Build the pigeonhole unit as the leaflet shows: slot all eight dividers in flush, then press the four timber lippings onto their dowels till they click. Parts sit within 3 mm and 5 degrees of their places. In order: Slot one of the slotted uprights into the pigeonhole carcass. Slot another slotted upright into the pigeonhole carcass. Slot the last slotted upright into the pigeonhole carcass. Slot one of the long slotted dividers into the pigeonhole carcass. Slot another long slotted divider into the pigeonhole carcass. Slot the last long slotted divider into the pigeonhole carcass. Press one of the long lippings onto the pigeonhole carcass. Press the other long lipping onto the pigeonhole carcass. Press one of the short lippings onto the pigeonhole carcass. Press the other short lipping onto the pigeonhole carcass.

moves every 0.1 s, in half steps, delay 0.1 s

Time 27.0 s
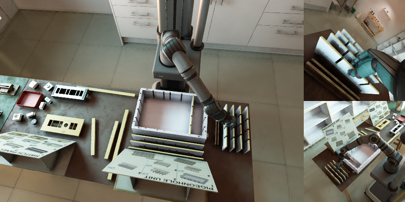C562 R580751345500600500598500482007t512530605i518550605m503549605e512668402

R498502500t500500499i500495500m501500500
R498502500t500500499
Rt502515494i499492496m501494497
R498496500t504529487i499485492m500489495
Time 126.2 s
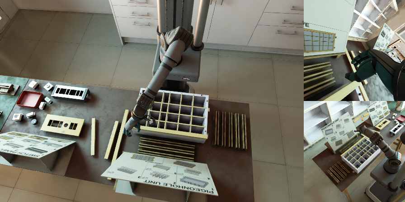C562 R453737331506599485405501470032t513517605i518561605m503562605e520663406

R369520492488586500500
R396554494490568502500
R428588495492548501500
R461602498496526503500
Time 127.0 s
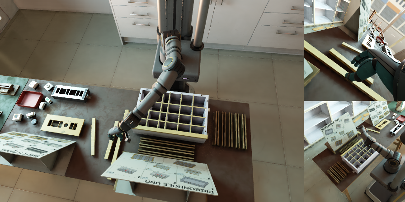C562 R432757329496597478402500518032t513517605i518561605m503562605e511688393

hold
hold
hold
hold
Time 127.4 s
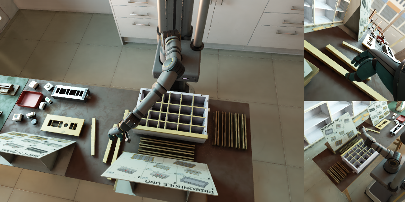C562 R432757329496597478402500518032t513517605i518561605m503562605e511688393

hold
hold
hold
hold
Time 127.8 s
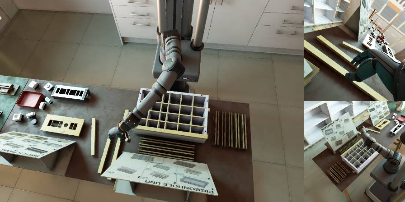C562 R432757329496597478402500518032t513517605i518561605m503562605e511688393

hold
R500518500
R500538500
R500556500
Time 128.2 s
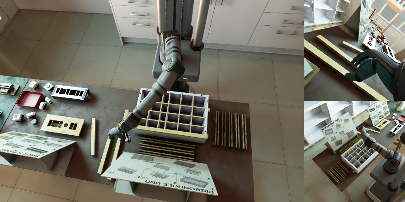C562 R432759329496597478402500518032t513517605i518561605m503562605e511689392

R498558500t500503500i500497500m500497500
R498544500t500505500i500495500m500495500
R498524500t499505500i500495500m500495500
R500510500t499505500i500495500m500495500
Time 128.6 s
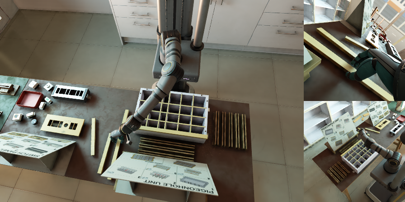C562 R432767329496597478402500518025t513520605i518558605m503558605e510693391

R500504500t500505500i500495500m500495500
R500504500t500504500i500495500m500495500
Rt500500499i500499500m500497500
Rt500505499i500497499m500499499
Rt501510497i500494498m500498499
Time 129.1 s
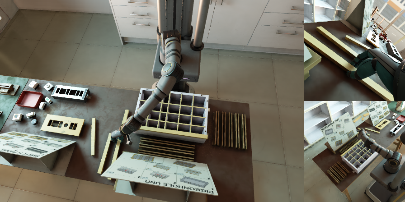C562 R432768329496597477402500518017t513524604i518553605m503554605e510694391

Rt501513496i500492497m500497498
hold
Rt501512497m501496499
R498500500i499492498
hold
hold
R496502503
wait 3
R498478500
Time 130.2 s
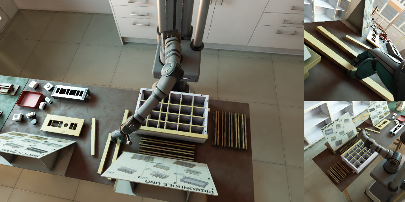C562 R432768329496597477402500518015t513525604i518553605m504553605e510694391

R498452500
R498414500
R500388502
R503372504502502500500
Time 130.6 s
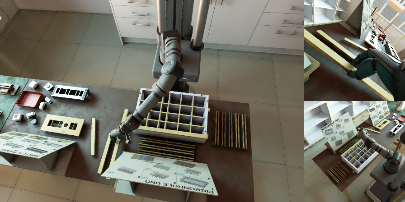C562 R432759329496597477402500518015t513525604i518553605m504554605e511688393

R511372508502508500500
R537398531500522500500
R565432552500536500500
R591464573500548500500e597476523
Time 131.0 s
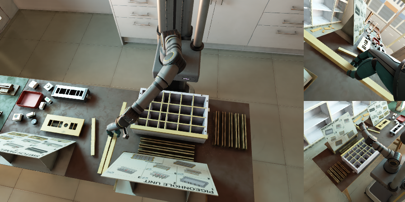C562 R435740332495597478403500524015t513525604i518553605m504554605e517678397

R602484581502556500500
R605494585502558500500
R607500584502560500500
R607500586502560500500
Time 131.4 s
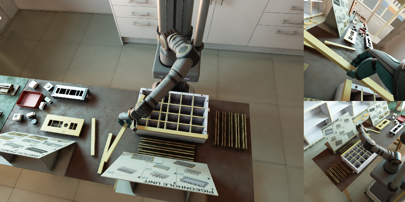C562 R452737345489597480415501552015t513525604i518553605m504554605e533676402

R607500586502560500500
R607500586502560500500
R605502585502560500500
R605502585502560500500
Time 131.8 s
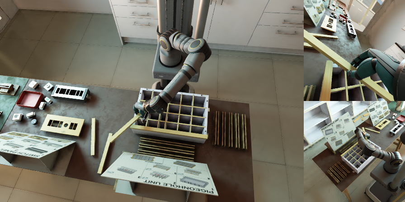C562 R469737360483597485437501578015t513525604i518553605m504554605e545675409

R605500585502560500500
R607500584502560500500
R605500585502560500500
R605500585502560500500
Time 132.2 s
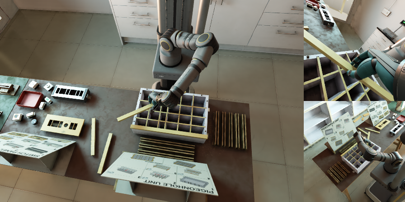C562 R487737374479597491467501594015t513525604i518553605m504554605e554674417

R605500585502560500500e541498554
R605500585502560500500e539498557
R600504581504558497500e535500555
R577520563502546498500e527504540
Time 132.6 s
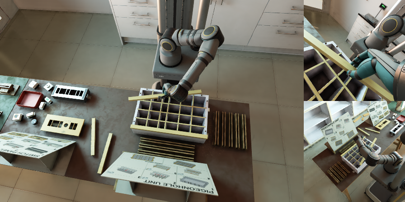C562 R504737388477597499500501600015t513525604i518553605m504554605e560673427

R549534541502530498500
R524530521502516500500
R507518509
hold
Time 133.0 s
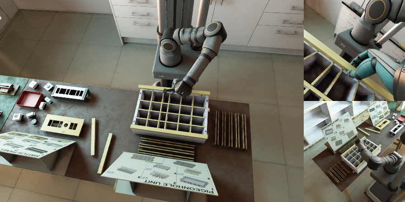C562 R513741396478597504517500598015t513525604i518553605m504554605e563674430

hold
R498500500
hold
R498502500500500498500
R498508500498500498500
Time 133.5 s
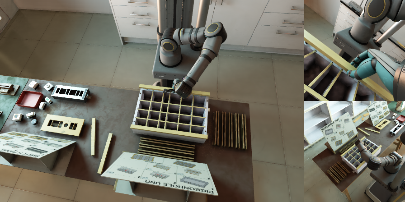C562 R513742396478597504518500598015t513525604i518553605m504554605e563675430

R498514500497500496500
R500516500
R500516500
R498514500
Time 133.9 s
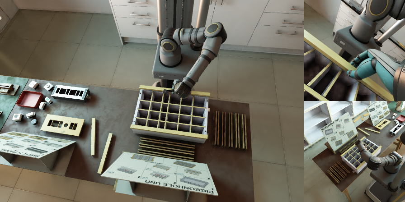C562 R513744396479598503518501598015t513525604i518553605m504554605e563675429

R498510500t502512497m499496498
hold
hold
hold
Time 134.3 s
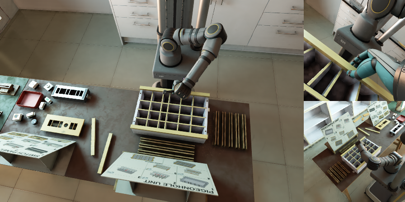C562 R513746396479598503518501598015t513525605i518553605m503553605e563675429

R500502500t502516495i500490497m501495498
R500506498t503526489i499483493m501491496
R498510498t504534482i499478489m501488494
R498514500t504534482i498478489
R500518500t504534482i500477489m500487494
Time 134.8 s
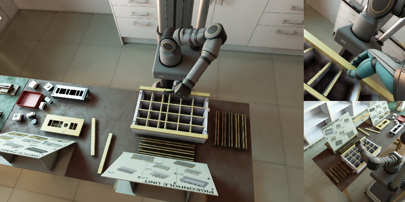C562 R513747396479598503518501598013t513526604i517552605m504552604e563676428

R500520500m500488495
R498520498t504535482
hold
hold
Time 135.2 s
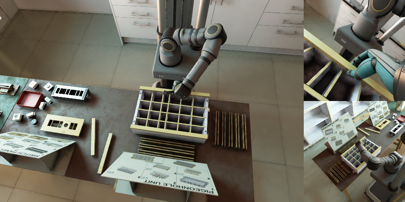C562 R513747396479598503518501598013t513525604i516551604m503552604e563676428

hold
R500510498t503528488i501483493m501492497
R500504498t501510497i500494498m500497499
R500502498t500499500i499500500m500501500
R498502498t499499500i499501500
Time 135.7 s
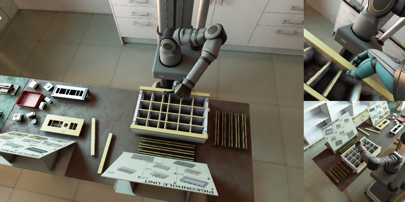C562 R513747396479598503518501598016t514524604i517552604m503553604e563676428

R498500498t499499500i499502500m500502500
R498494498t500498500i499502500m500502500
R498474498t500494499i499506500m500506500
R493454495500498500500t500493500i501508501m500508501
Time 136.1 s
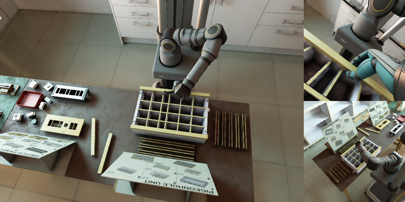C562 R513746396479598503518501598022t513521604i516556605m503556604e563676429

R469444481500486500500t499496500i501506500m500505501
R441446463500472500500i501502500
R414464445500460500500i501500500
R398482433500452500500
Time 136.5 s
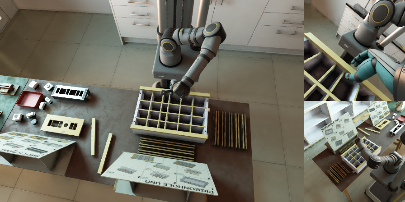C562 R506738391480598500505501600032t513517604i517561605m503561605e560673426

R389494429500448502500
R387500425500446502500m500501500
R387500425500446502500
R387500425500446502500
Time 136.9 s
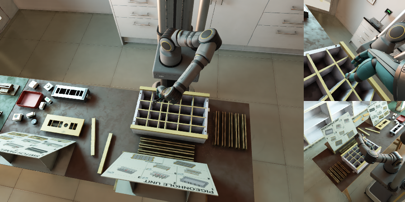C562 R488737378480598495476500597032t513517604i518561605m503562605e553674416

R387500427500446502500
R387502427498444502500
R387502425498444502500i500501500
R387502425498444502500
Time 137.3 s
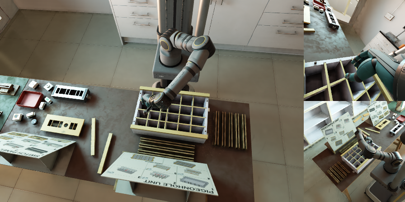C562 R472737367482598490450500587032t513517604i518561605m503562605e546675410

R387500425498446502500
R387500425498446500500
R387500425498446500500
R387500425498444500500
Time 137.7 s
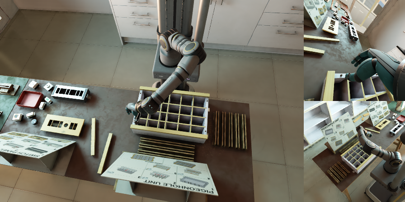C562 R451737353487598484424500565033t513517604i518562605m503562605e532676401

R387502425496444501500
R387502427496444501500
R389510427496446501500
R396522430496450501500
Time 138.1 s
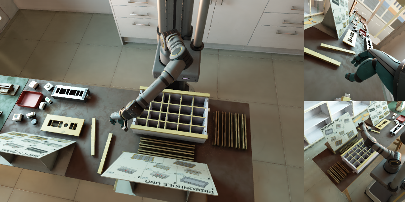C562 R433738340492598480407500537033t513517604i518562605m503562605e516678397

R419556446498460500500
R444588464498472500500
R471600480
R489590492
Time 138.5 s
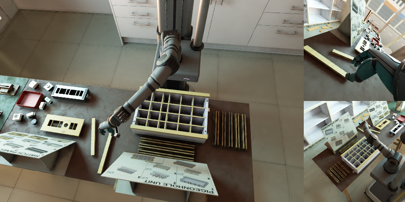C562 R422749333496598479402500520033t513517604i518562605m503562605e504685394

R498562498
hold
R500512500498500500500
hold
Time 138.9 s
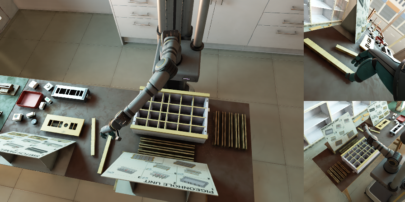C562 R421757332496598478402500519033t513517604i518562605m503562605e503689393

hold
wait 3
R502498500
hold
hold
